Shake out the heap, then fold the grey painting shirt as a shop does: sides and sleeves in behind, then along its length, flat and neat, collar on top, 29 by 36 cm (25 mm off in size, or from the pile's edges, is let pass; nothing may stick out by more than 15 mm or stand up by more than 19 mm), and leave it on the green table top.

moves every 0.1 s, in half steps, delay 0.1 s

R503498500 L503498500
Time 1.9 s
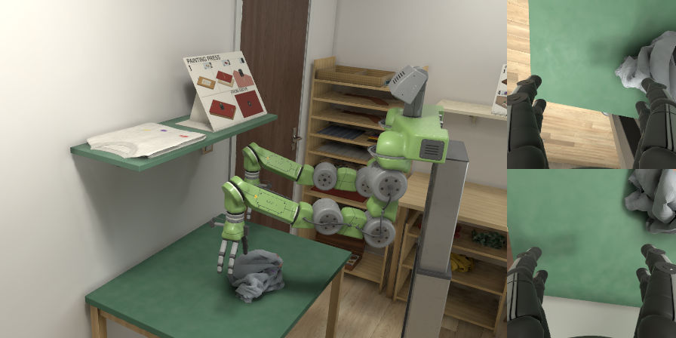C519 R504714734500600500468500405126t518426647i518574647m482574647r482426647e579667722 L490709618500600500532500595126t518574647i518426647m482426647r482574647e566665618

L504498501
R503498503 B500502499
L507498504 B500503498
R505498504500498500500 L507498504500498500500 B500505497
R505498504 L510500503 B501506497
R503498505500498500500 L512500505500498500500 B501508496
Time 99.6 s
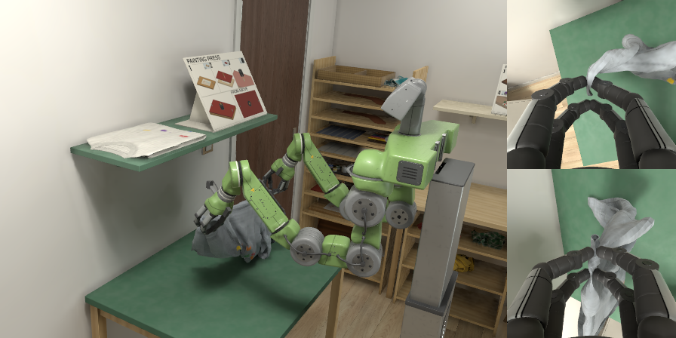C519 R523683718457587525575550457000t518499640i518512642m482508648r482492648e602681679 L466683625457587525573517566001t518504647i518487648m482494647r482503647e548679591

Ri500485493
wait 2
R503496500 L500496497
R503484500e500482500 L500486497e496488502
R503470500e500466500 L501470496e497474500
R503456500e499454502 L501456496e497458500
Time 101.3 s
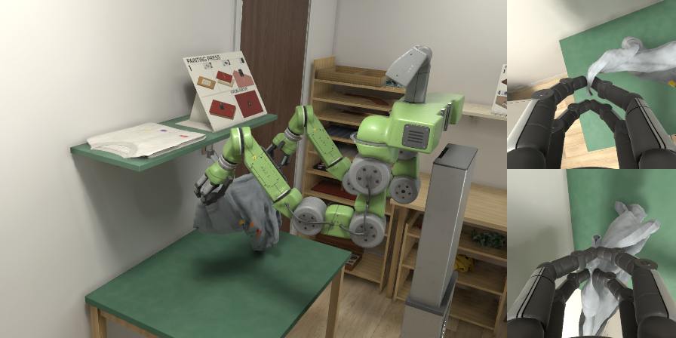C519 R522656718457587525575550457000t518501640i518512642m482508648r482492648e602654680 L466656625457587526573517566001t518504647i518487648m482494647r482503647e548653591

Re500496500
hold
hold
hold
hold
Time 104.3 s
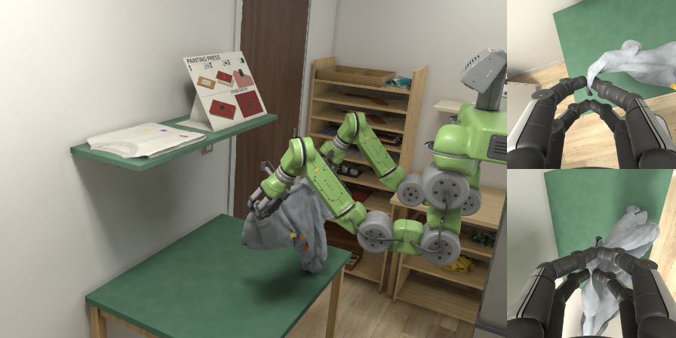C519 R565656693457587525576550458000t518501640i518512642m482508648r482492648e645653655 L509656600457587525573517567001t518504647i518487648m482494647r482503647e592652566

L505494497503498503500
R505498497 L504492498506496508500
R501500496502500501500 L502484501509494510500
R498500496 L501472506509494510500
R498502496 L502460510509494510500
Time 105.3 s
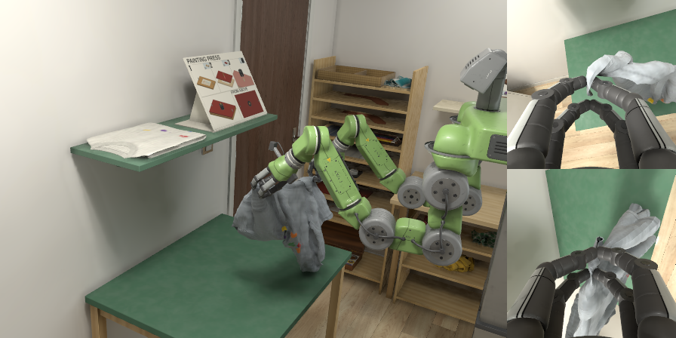C519 R563657691455586525575552458000t518501640i518512642m482508648r482492648e645654653 L510635606442574535565517574001t518504647i518487648m482494647r482503647e593648567

R493504489502502501500e496500499 L505418522511496512500e472476521
R492506488e498504493 L508414522511494512500e475472521
R493506486502500501500e498506493 L508414522512494510500e481464520
R493504486e495508496 L509416520512496510500e483464520
R494506485500500503500 L510416522511496512500
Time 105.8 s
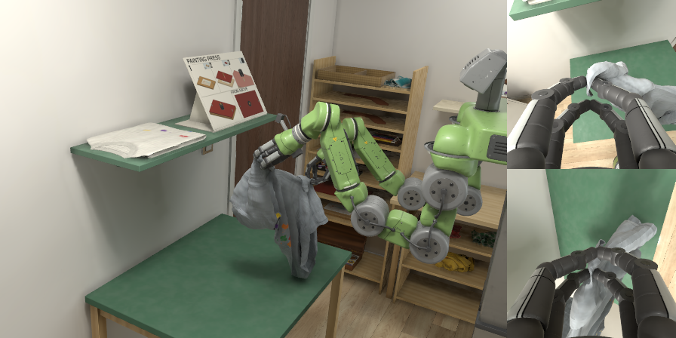C519 R561658687454585526574553458000t518501640i518512642m482508648r482492648e645656652 L510614612434564539561515578001t517504647i518487648m482494647r482503647e587640573

R492504485 L510420519511494512500e482468522
R493506486 L510420519511496512500e478466523
R493506486502500501500 L510420516511496509500e479462522
R492508485e500506497 L512416517510496506500e485450521
R492508485 L513410516510496506500
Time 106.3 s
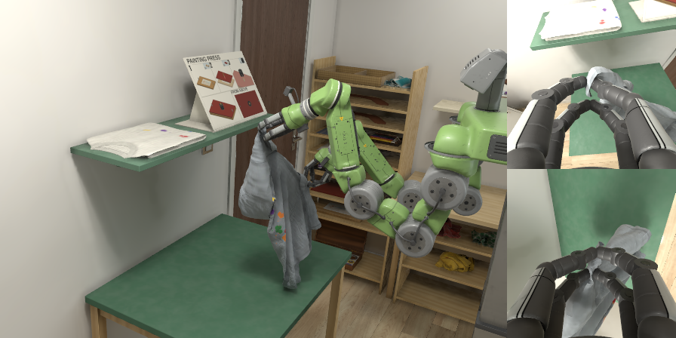C519 R558660684453584527573554459000t518501640i518512642m482508648r482492648e644657650 L512592618428555542557513581001t516504647i518487648m482494647r482503647e583629578

R493508486 L514402517509498508500
R493510486502500501500 L516398518509498508500
R493508486 L516392518509496508500
R493504486 L517394520509498508500
R493504486 L517396520510498506500
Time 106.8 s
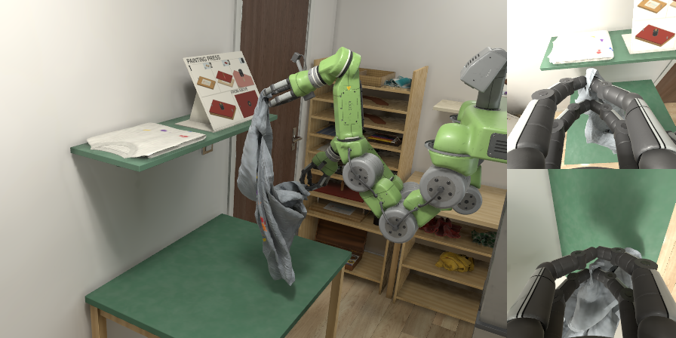C519 R555662680452584527573555459000t518501640i518512642m482508648r482492648e643658649 L515566623424548544554509583000t516503647i518487648m482494647r482503647e582609584

R493504486 L516398518510498506500
R495504488500500503500 L517400517509498508500
R496504489 L518404515509498508500
R498502490 L517412514509498508500
R498500490502500501500 L515420513509498508500
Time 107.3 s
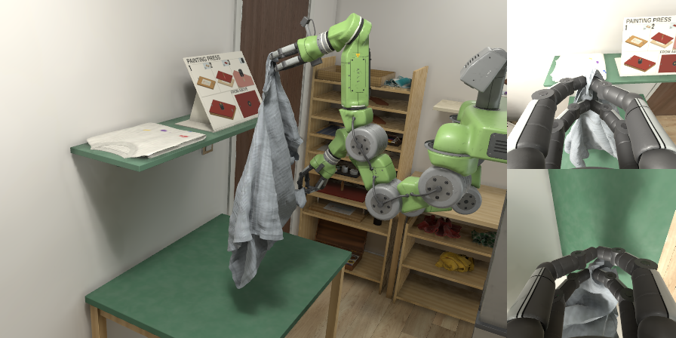C519 R553663678451583527572556459000t518501640i518512642m482508648r482492648e643659648 L518543628422542546553505585000t516503647i518487648m482494647r482503647e583593587

R496502492 L512432510509498508500
R498502493 L512444507509498508500
R499500494500500503500 L510456506510496506500
Re500506500 L507470504510496506500e492500516
R501500498 L506482502508498506500
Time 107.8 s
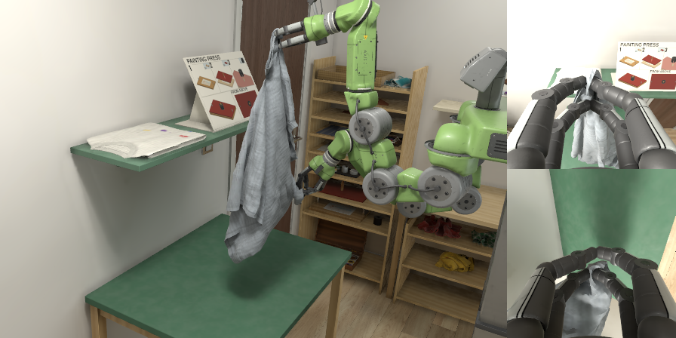C519 R552664676450582528571557459000t518501640i518512642m482508648r482492648e643660647 L520527630418533547550501587000t516503647i518487648m482494647r482503647e584581591

R501500498
hold
L503500497502500501500
hold
hold
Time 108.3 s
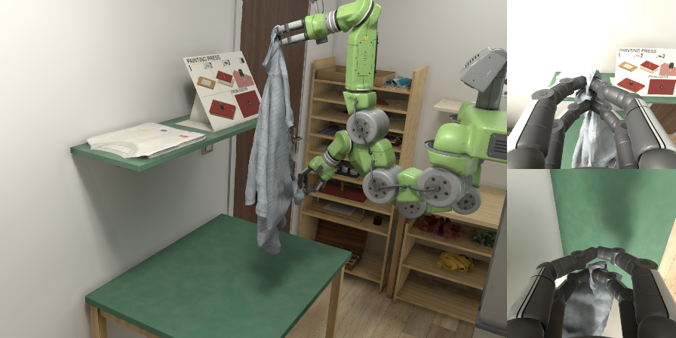C519 R552664676450582528571557459000t518501640i518512642m482508648r482492648e642660647 L520526631418531547550500587000t516503647i518487648m482494647r482503647e583582592

hold
hold
L505498497
R503498497
hold
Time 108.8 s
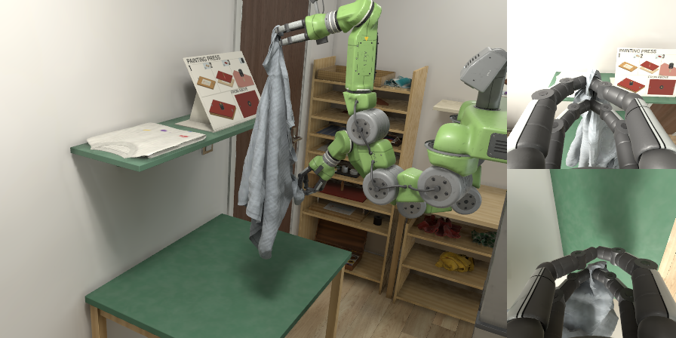C519 R552664676450582528571557459000t518501640i518512642m482508648r482492648e642660647 L520526630418531547550500587000t516503647i518487648m482494647r482503647e583582592

hold
hold
hold
hold
hold
